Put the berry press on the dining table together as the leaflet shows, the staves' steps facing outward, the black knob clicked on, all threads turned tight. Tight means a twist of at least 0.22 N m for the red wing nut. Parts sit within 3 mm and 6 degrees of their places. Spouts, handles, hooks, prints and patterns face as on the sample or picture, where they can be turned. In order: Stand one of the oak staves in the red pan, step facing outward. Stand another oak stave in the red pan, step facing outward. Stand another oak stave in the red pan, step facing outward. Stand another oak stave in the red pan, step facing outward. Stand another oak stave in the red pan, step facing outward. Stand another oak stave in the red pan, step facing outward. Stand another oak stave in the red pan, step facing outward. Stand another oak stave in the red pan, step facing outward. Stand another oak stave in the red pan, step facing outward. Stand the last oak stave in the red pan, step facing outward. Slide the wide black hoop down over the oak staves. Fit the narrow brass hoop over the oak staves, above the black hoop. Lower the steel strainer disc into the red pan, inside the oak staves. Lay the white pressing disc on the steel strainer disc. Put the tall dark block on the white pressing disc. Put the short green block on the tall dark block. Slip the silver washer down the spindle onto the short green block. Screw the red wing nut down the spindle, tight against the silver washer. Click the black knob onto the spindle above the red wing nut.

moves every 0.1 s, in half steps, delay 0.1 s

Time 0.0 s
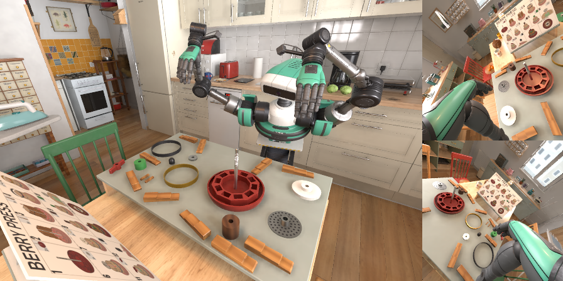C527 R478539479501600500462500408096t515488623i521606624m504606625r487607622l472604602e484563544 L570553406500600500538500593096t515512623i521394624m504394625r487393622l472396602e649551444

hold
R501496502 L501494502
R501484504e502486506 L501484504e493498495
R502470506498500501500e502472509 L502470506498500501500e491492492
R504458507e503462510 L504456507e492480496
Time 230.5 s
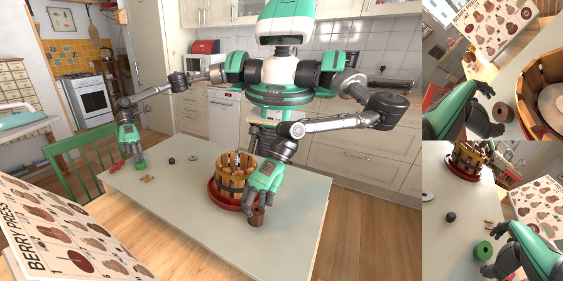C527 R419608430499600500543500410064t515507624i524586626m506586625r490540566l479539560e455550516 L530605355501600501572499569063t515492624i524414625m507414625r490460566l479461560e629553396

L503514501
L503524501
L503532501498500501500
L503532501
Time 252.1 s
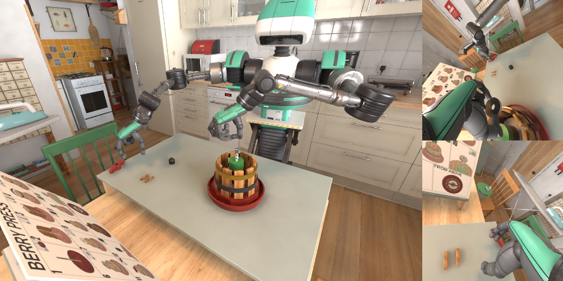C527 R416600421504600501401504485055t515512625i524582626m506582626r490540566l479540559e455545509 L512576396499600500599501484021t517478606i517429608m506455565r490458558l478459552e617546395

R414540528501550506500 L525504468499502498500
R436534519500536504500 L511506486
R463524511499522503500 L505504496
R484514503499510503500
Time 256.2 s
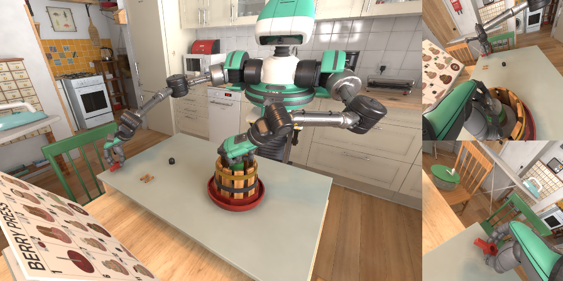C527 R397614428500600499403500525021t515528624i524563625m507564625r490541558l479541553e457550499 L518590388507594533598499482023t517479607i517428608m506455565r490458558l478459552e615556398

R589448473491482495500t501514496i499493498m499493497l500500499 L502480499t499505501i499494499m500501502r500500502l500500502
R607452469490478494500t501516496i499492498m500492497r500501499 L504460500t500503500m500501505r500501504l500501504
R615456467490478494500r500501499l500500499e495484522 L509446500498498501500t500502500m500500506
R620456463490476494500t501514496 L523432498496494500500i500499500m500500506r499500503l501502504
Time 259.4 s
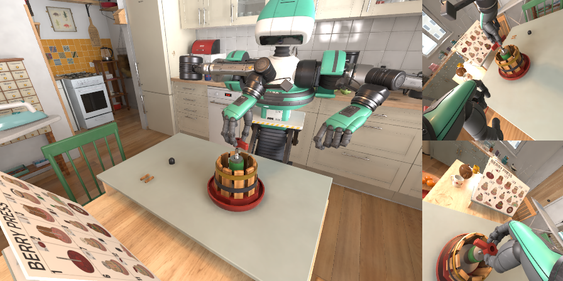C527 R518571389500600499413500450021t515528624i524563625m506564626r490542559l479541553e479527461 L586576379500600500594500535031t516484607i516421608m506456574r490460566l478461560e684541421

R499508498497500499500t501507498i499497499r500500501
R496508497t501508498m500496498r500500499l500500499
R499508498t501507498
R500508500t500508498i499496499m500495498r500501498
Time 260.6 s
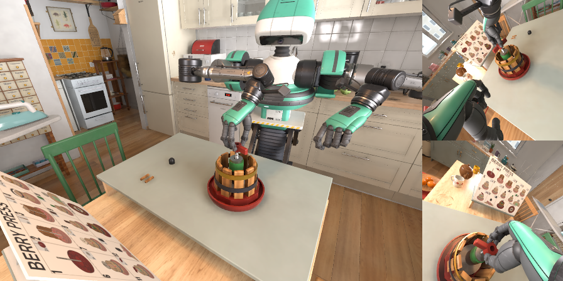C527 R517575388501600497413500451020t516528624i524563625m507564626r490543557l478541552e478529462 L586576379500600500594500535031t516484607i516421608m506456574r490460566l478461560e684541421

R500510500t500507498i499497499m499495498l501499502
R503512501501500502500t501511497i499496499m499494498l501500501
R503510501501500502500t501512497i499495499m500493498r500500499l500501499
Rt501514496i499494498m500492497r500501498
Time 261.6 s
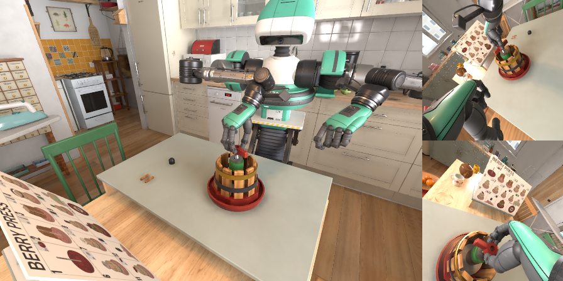C527 R517577388499600498413498451019t516529624i524563625m506564625r490543556l478541551e478530461 L586576379500600500594500535031t516484607i516421608m506456574r490460566l478461560e684541421

R509502500503500501500i500501500m500501500
R511500495t500498500i500501500m500501500
R515500484502500499500t500497500i500502500m500501500
R513500472t500494500i500506499m500504499r500499501l501500501
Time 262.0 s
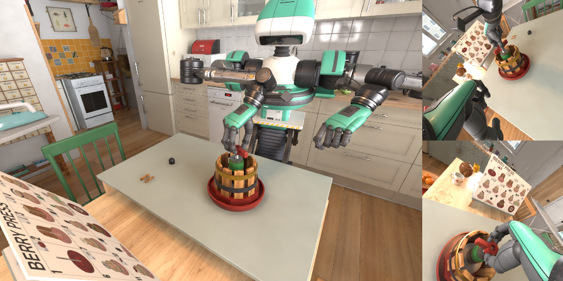C527 R518578388498600500413499451024t516528624i524565625m506568626r490543557l478541552e480530460 L586576379500600500594500535031t516484607i516421608m506456574r490460566l478461560e684541421

R501500460t500489500i500512500m500510499r500500502l501498503
R484500452t500484500i500516500m500516499r500497504l500499502
R461500455t499482501i500518501m500517500r500497504l501498503e504496498
R441500464t499482500i500517500m500516500r500498504l501498503
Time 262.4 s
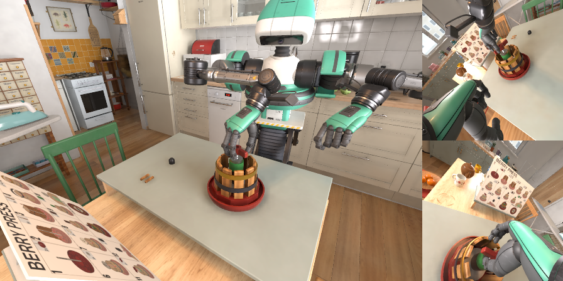C527 R518578380499600501413499451045t516517624i524576625m506578625r490542560l478540554e484530456 L586576379500600500594500535031t516484607i516421608m506456574r490460566l478461560e684541421

R426500489m500510500r500499503l501498503
R423502515t499494500m500505500l500500502
R440500546t498498500r500500502
R466500569t496500500l500500501
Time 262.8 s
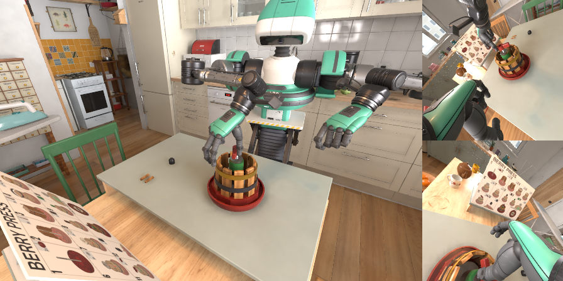C527 R505578377499600501413500451080t518498624i524593625m506593625r490539564l479538557e479530460 L586576379500600500594500535031t516484607i516421608m506456574r490460566l478461560e684541421

R507502574t494499499l500500502e465494539
R541500563r500501501
R565500529t496497499
R571502491
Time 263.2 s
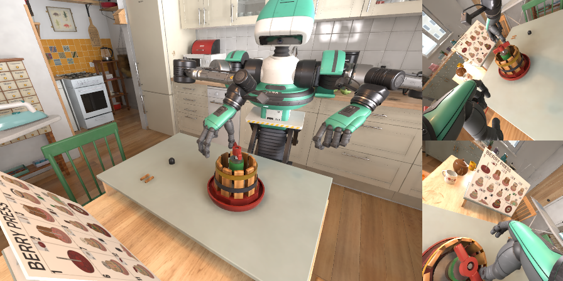C527 R504578390499600500413499451078t514501624i524593625m506593625r490540565l478538559e472530468 L586576379500600500594500535031t516484607i516421608m506456574r490460566l478461560e684541421

R557502453t500498500
R531502430
R493502424t503499500e541498465
R459502433t504500500e521496483
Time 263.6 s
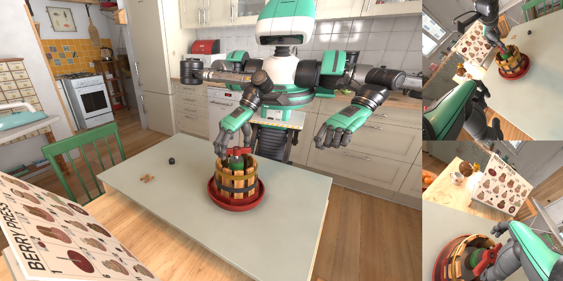C527 R515579383499600501413499451080t511498624i524593625m506593625r490540566l478539559e480530459 L586576379500600500594500535031t516484607i516421608m506456574r490460566l478461560e684541421

R432500464t504502500
R421500498t504503501
R431502537t502504501
R458502564t500504501
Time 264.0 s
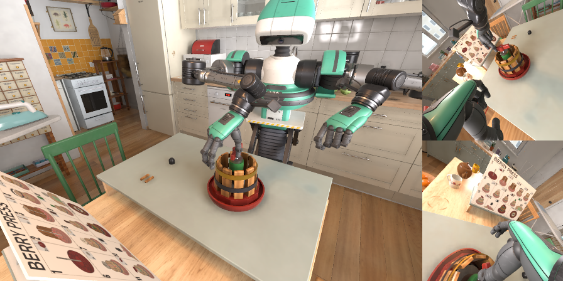C527 R504579375499600501413500451081t516497624i524593625m506593625r490540566l478539560e480530459 L586576379500600500594500535031t516484607i516421608m506456574r490460566l478461560e684541421

R496502575t498504500
R531500569t497502500e477494526
R563500543t497500500
R578500510t497498500
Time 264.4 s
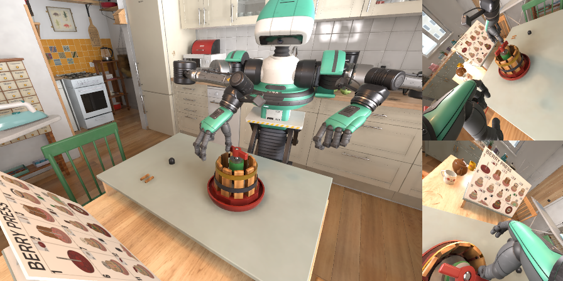C527 R501580388499600500413499451075t517503625i524593625m506593625r490540566l478539560e471531468 L586576379500600500594500535031t516484607i516421608m506456574r490460566l478461560e684541421

R572502470
R549502441t499497499
R511502426t501496499
R475502428e529498477
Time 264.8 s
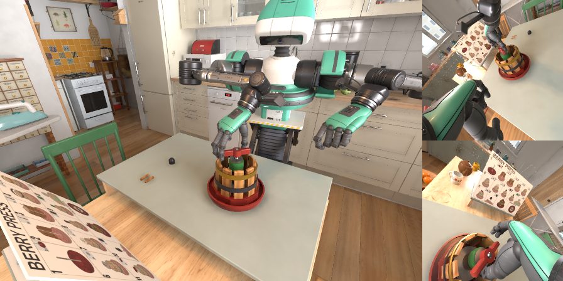C527 R514580385499600501413499451077t512502624i524593625m506593625r490540566l478539560e479531460 L586576379500600500594500535031t516484607i516421608m506456574r490460566l478461560e684541421

R442502452t503499500
R426500484t503501501
R428502525t502502501
R444500555
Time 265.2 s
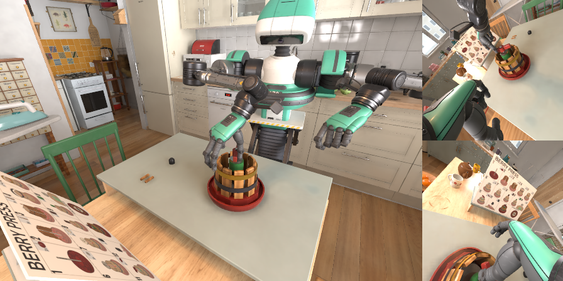C527 R506580375499600501413500451081t515497624i524593625m506593625r490540566l478539560e481531459 L586576379500600500594500535031t516484607i516421608m506456574r490460566l478461560e684541421

R479502572t499504500e451498550
R516502575t497503500e465496539
R553502555e494494507
R574500525t497499500
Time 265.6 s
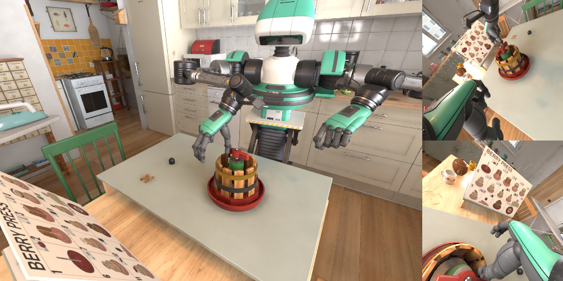C527 R500581387499600500413499451076t517502625i524593625m506593625r490540566l478539560e471531468 L586576379500600500594500535031t516484607i516421608m506456574r490460566l478461560e684541421

R576500484t498498500 L502500499
R561502451t499497499
R526502430t501496499
R491502425
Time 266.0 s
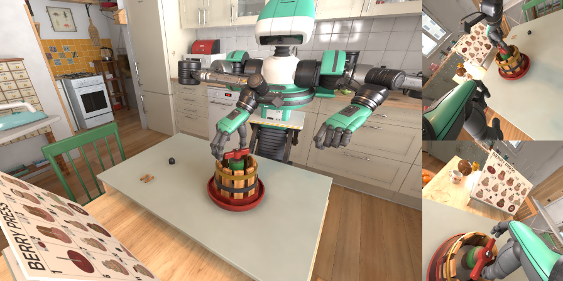C527 R514581386499600500413499451076t512502625i524593625m506593625r490540566l478539560e478531461 L586576379500600500594500535031t516484607i516421608m506456574r490460566l478461560e684541421

R453502443t503499500e513496490
R428500470
R423500510t502501501
R435500544t501502501
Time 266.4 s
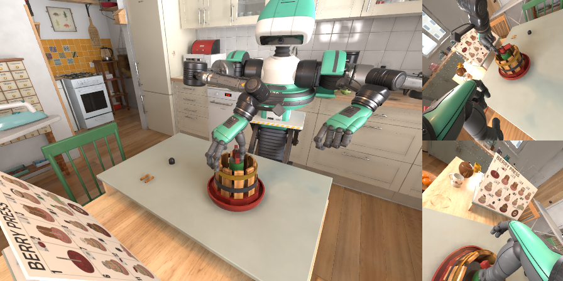C527 R507582374499600501413500451081t515498624i524593625m506593625r490540566l478539560e482531458 L586576379500600500594500535031t516484607i516421608m506456574r490460566l478461560e684541421

R468502568t500503501
R503502576t498503500
R541502563
R565500540t496500500e507496492
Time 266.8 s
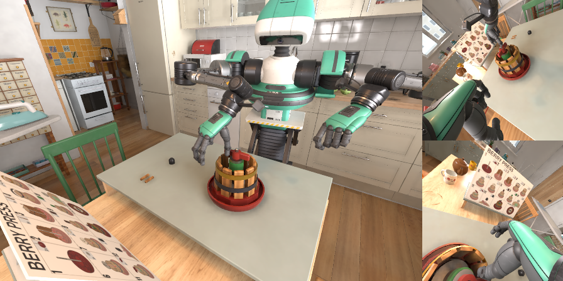C527 R499582386499600500413499451077t518501625i524593625m506593625r490540566l478539560e472532468 L586576379500600500594500535031t516484607i516421608m506456574r490460566l478461560e684541421

R575502504t497498500e534490464
R566502475t498497500e543498455
R544502461e539502461
R524500462t501497499
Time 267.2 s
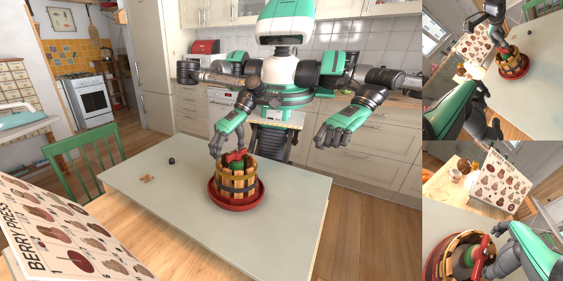C527 R513582389499600500413499451076t513502625i524593625m506593625r490540566l478539560e476531463 L586576379500600500594500535031t516484607i516421608m506456574r490460566l478461560e684541421

R509498472t502498499
R502500481t503499499
hold
Rt503501500
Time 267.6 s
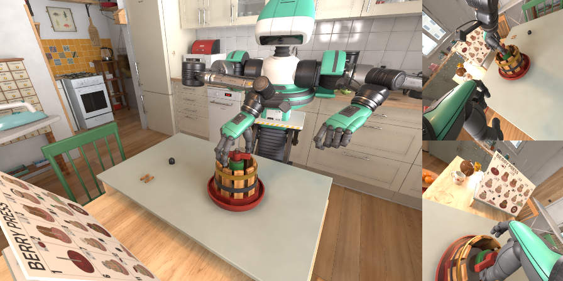C527 R516583382499600501413499451080t513499624i524593625m506593625r490540566l478539560e481531458 L586576379500600500594500535031t516484607i516421608m506456574r490460566l478461560e684541421

Rt503501501
hold
Rt503501501
hold
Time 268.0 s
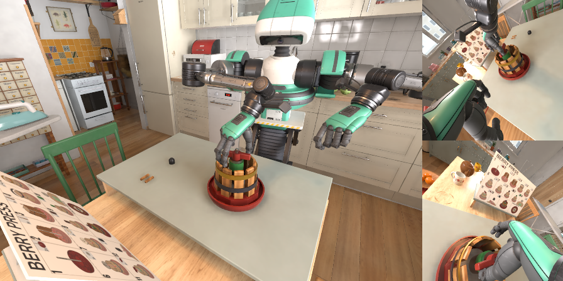C527 R516583382499600500413499451080t515499624i524593625m506593625r490540566l478539560e481531458 L586576379500600500594500535031t516484607i516421608m506456574r490460566l478461560e684541421

hold
R501500497t502502500
Rt501502500
hold
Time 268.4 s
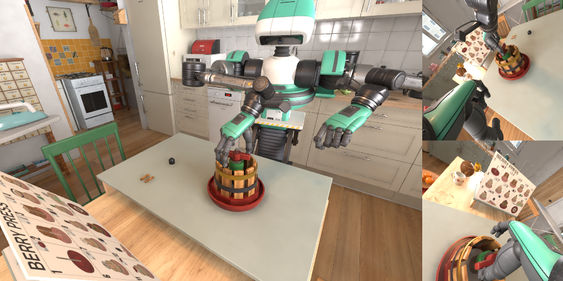C527 R516583382499600500413499451079t516499624i524593625m506593625r490540566l478539560e481531458 L586576379500600500594500535031t516484607i516421608m506456574r490460566l478461560e684541421

hold
R499496489
R498492477
R493494472t501502501
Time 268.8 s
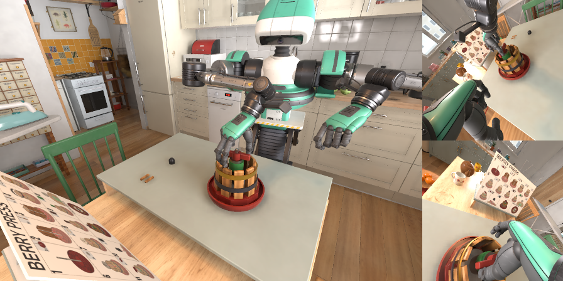C527 R516582381499600500413499451079t516500624i524593625m506593625r490540566l478539560e482531458 L586576379500600500594500535031t516484607i516421608m506456574r490460566l478461560e684541421

R490496474
R487500477
R483500479t500502500
R486502485
